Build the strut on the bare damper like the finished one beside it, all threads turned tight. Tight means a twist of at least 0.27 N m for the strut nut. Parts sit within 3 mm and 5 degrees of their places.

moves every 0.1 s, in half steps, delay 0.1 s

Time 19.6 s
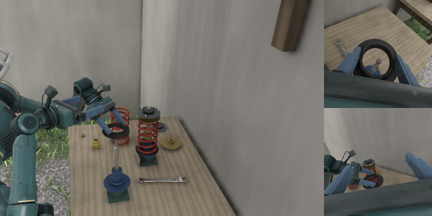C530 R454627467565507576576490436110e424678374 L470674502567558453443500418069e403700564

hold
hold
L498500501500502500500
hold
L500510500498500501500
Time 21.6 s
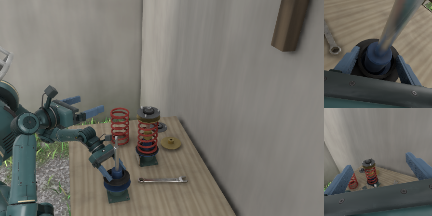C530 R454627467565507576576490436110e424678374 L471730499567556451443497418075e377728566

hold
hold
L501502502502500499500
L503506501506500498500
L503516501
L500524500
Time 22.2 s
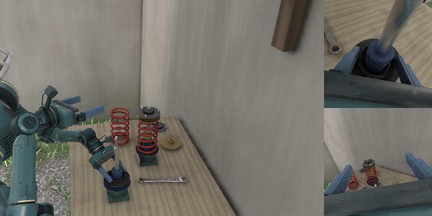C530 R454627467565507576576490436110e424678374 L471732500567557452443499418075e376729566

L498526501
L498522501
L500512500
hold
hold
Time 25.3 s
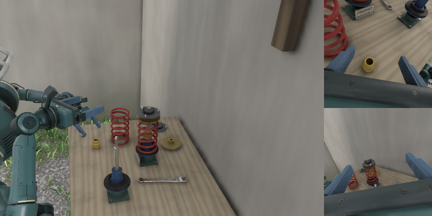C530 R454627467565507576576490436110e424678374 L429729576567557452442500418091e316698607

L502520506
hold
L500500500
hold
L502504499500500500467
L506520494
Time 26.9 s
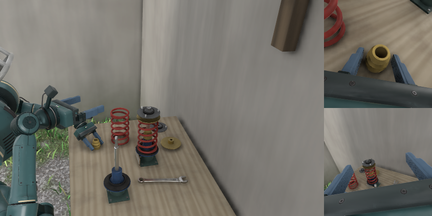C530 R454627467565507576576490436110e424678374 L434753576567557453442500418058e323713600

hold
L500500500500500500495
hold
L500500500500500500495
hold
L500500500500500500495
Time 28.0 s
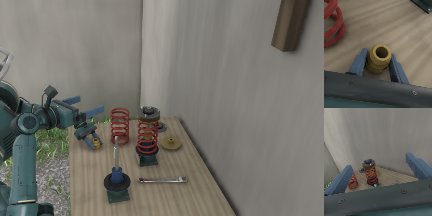C530 R454627467565507576576490436110e424678374 L434753576567557453442500418043e323713600

L501456497
L505440490
L511430480
L518424465
L524418451
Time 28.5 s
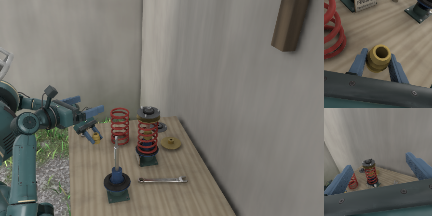C530 R454627467565507576576490436110e424678374 L435742575567558453442500418042e323707604

L528416441
L531418438
L531418438
L531418438
L530418436
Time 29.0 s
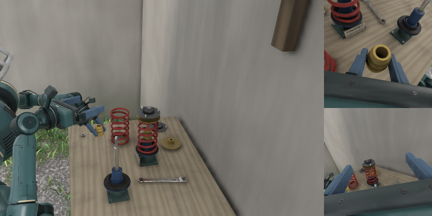C530 R454627467565507576576490436110e424678374 L443717558567558453443500418042e337707605

L529418437
L529418439
L531420438
L532422436
L533426431
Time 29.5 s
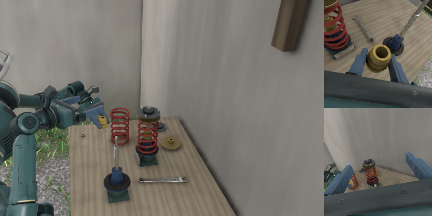C530 R454627467565507576576490436110e424678374 L451695541567557453443500418042e363706601

L536434426
L538442419
L540454414
L544466411
L544478411
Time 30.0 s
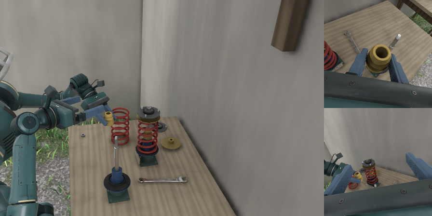C530 R454627467565507576576490436110e424678374 L462678520567558453443500418042e389697588

L539490415
L530498434499500498500e536492447
L521502458e520502462
L511502480
hold
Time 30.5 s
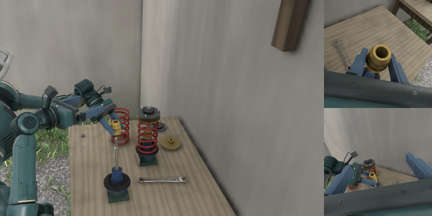C530 R454627467565507576576490436110e424678374 L471675500567557453443500418042e402692573

L500500500
hold
hold
L497504499
L497508497
L497512499
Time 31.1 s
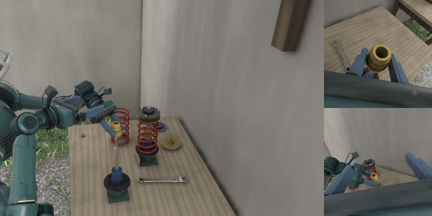C530 R454627467565507576576490436110e424678374 L471676499567557453443500418042e403693572

L498518501
L500522500
L500524500
L500532500
L500542500
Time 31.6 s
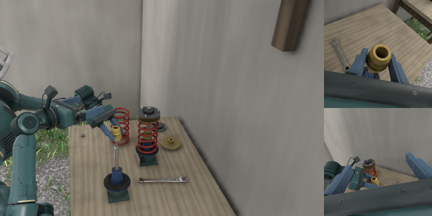C530 R454627467565507576576490436110e424678374 L471681499567557453443500418042e401696573

L500554500
L500562500
L500566500
L498566501
L497568499
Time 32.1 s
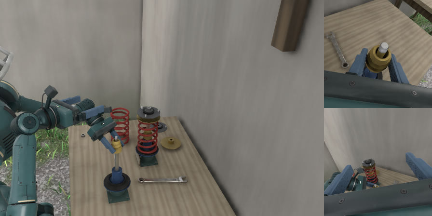C530 R454627467565507576576490436110e424678374 L472697499567557453443500418042e395705574

L497568499
L497566499
L497564499
L497552499
L497538499
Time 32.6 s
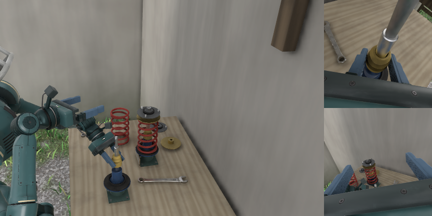C530 R454627467565507576576490436110e424678374 L472716499568557453443500418042e388714575

L497526499
L497520499
L497512499
hold
hold
L497504499501500502540
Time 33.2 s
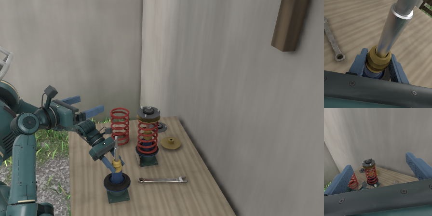C530 R454627467565507576576490436110e424678374 L472720499568556453443500418042e385716575

L496504499501500502540
L498498501501500502540
L497494505500500500540
L488482510500500500540
L478470517500500500536
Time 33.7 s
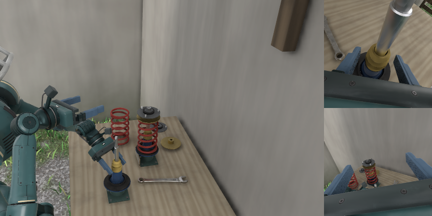C530 R454627467565507576576490436110e424678374 L471721499567557453443500418074e385716575

L470456526
L463450537
L465452550503498503500
L475460567504494507500
L485470586505488511500
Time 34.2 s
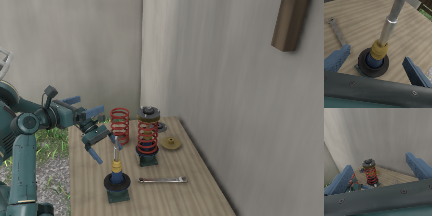C530 R454627467565507576576490436110e424678374 L462709508567558454443500418110e382712584

L493480600508484512500
L498484607509484514500
L500486609509484514500
L500488609507482515500
L500488607507482515500
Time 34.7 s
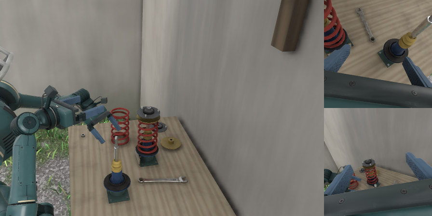C530 R454627467565507576576490436110e424678374 L460703535565568467455500411110e375703596

L498488609507484515500
L498488607507484515500
L498488607507482515500
L500486607504482513500
L500488607505484515500
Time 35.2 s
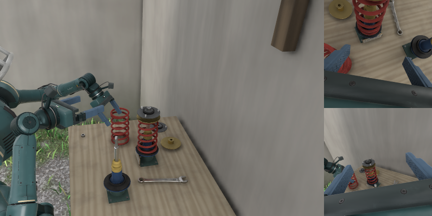C530 R454627467565507576576490436110e424678374 L459700565559579482471500404110e369694604

L497492606505482517500
L500498601503480518500
L501506590503482516500
L502518562504486511500
L506524532502492508500
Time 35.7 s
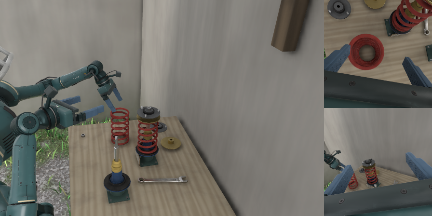C530 R454627467565507576576490436110e424678374 L459698593548587493487499401110e368687607

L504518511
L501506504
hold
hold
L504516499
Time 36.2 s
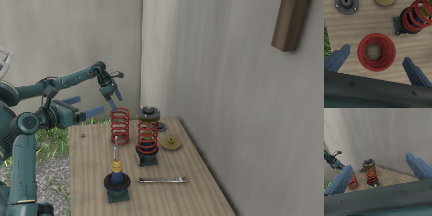C530 R454627467565507576576490436110e424678374 L459702598545589495491499400110e368687607

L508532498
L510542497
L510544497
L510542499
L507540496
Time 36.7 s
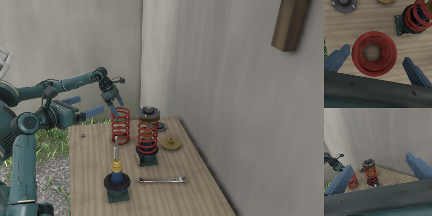C530 R454627467565507576576490436110e424678374 L461709598546589496491500400110e367690606

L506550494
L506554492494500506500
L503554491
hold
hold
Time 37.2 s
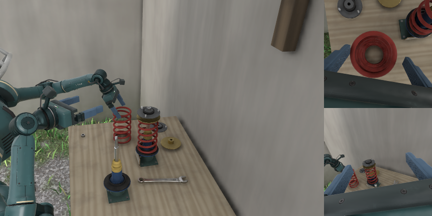C530 R453627467565507576576490436110e424678374 L463710599549587502493507401110e367691606

hold
L495530489
L491506490
L484476490
L486452494
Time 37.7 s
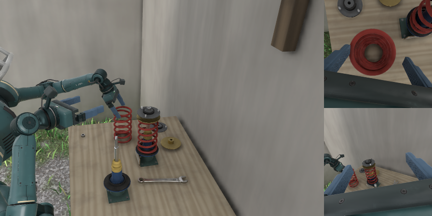C530 R454627467565507576576490436110e424678374 L462710598547588501492506400110e367690606

L500452513
L511476522
L511494515
L504498505
hold
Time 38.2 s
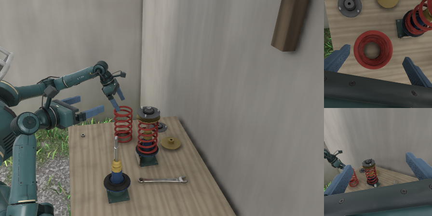C530 R454627467565507576576490436110e424678374 L462702601545589496491500400110e370686606

hold
L504500507
L509500514
L507502510
hold
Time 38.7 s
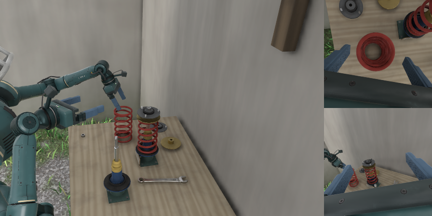C530 R454627467565507576576490436110e424678374 L463702603546589496491500400110e370686606

hold
hold
L503514501
L506530500
L510542499
L512546498
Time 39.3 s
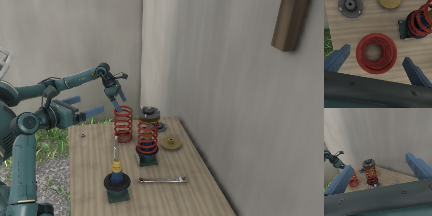C530 R454627467565507576576490436110e424678374 L464706603546589496491500400110e370687606

L510542497
L508534498
L506526500
L504520499
L502510499
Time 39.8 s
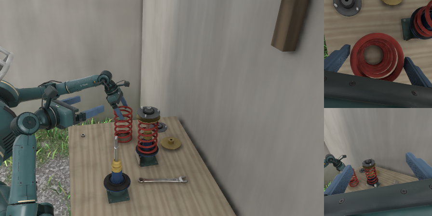C530 R454627467565507576576490436110e424678374 L466716602545589496491500400110e370691605

hold
hold
L500500500500500500460
L500500500500500500460
L500500500500500500460
L500500500500500500460
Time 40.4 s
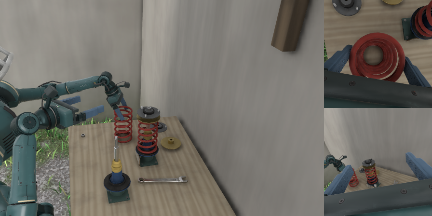C530 R454627467565507576576490436110e424678374 L467717602546589496491500400102e370692604

L500496500500500500490
L500478500500500500490
L499456498498500501490
L503428495e518480497
L501410491
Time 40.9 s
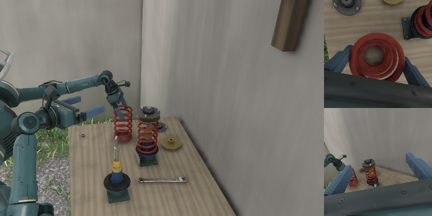C530 R454627468565507576576490436110e424678374 L467714602544590496491499400098e371690604

L500402485501504497500
L499396477501506496500
L500394473501506496500
L501394470499506498500
L501394468499506498500
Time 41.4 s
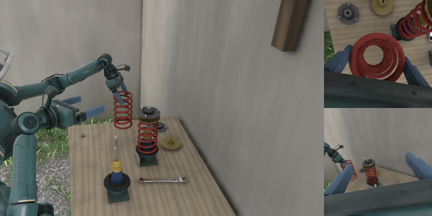C530 R454627468565507576576490436110e424678374 L467689598545589494487500401098e378680603

L500394466501506497500
Re500500500 L501394462501506497500e524434484
L502396458501506497500e516418485
L500400454501506497500e510414484
L499402450501508497500e506418479
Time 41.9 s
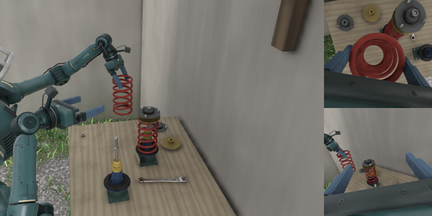C530 R454627468565507576576490436110e424678374 L467663588544589491481500402098e387663598

L501404441499508496500e513424469
L501410437499506498500e510430464
L502414430501506497500e512430457
L498416427501506497500e512432450
L499424423501506497500e511436446
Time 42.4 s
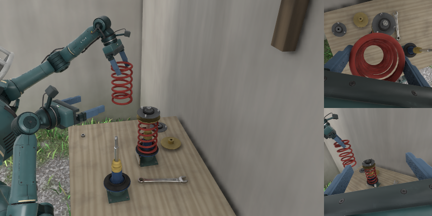C530 R454627468565507576576490436110e424678374 L468642573543589488475499403098e390642589

L502432418501506497500e510444445
L501446410499508498500e514460443
L501464403499508498500e515474447
L502496405499508498500
L501522408502506499500
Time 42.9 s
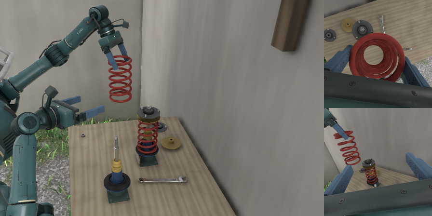C530 R454627467565507576576490436110e424678374 L469626547543589485468499405098e395629574

L501534410500506500500
L501534408500506500500
L500526404500508500500
L501518401500508500500
L500512406500506500500
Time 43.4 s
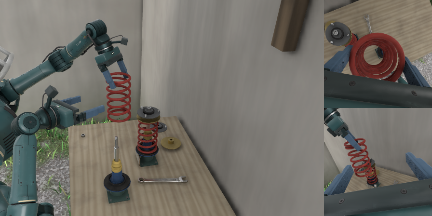C530 R454627467565507576576490436110e424678374 L471635521542589483462500407098e401633567

L501508414500506500500
L498502434
L499496456501504497500
L499494482
hold
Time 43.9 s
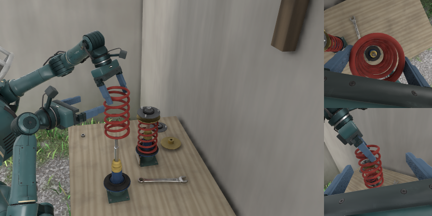C530 R454627467565507576576490436110e424678374 L471639500541589481458500409098e405633555

L496492501
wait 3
L496492501
hold
hold
L494512500
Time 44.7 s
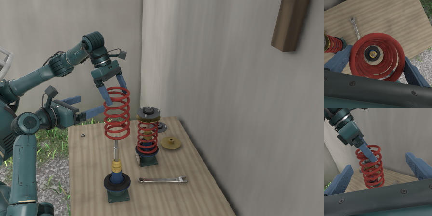C530 R454627467565507576576490436110e424678374 L471639500541589481457500410098e405632554

L493534498
L494558500
L494572500501500502500
L494580500
L496580499
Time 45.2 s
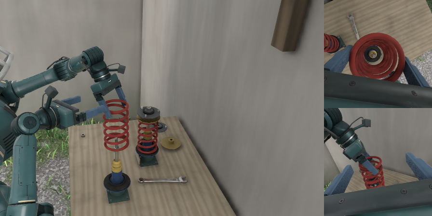C530 R454627467565507576576490436110e424678374 L470655499541589481457500409098e407640561

L496582499
L496582499
L496580499
L496578501
L496574501
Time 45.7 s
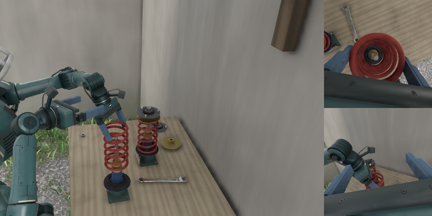C530 R454627467565507576576490436110e424678374 L470677499541589481458500409098e408654568

L496566501
L496546499
L496526499
L498506501
hold
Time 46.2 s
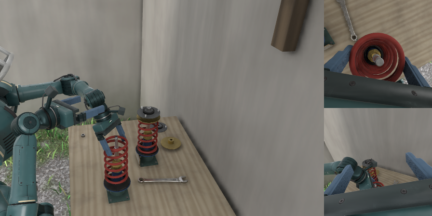C530 R454627467565507576576490436110e424678374 L470694499541589481458500409098e408663571

L498492501
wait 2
L500494500
L500496500
L500506500
L498514501
L496518501
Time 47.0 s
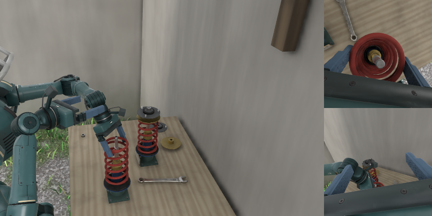C530 R454627467565507576576490436110e424678374 L471696499541589481458500409098e408664570

L496512501
L498502501
hold
L498494501
hold
L500502500500500500511
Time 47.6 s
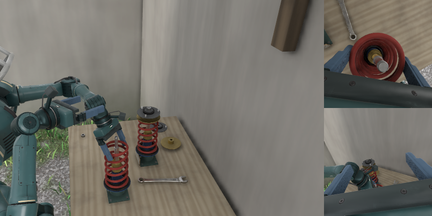C530 R454627467565507576576490436110e424678374 L471700499541589481458500409098e408666571

hold
hold
L498504501
L496500501
L495484504
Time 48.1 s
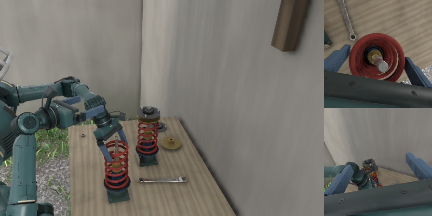C530 R454627467565507576576490436110e424678374 L471700499541589481458500409109e408666571

L491464505
L486446509
L485436513
L488432521
L492430528
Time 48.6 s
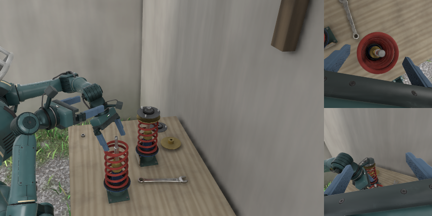C530 R454627467565507576576490436110e424678374 L468689501541589481458500409109e407661573

L498428542
L502428554
L507430563
L509436569
L509448577
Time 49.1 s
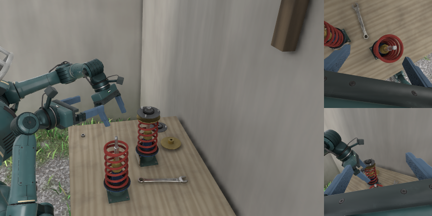C530 R454627467565507576576490436110e424678374 L468668516541589481457500410109e403652578

L509460583
L509474583
L509486577
L508494560
L506498540
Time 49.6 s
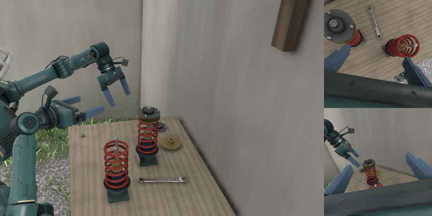C530 R454627467565507576576490436110e424678374 L470660537541589481457500410109e396649586

L502500520
hold
hold
hold
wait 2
L504500499
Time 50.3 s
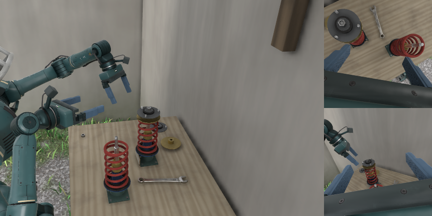C530 R454627467565507576576490436110e424678374 L470660541541589481457500410109e395650588

hold
hold
hold
B500501499
B500504495
B499509489
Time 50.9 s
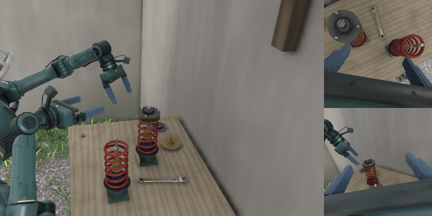C530 R454627467565507576576490436110e424678374 L471660541541589481457500410109e395650587

B499514483
L498500501 B499519477
B498522472
B498526468
B498529465
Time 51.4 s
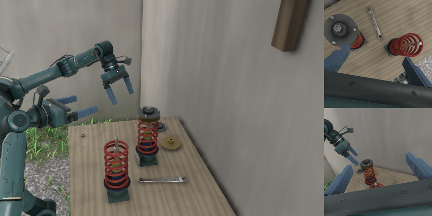C530 R450627467570507571571490431110e413678376 L472660539540589478451500413109e400650591

B498532461
B498534458
B498535456
B498536456
B499536455
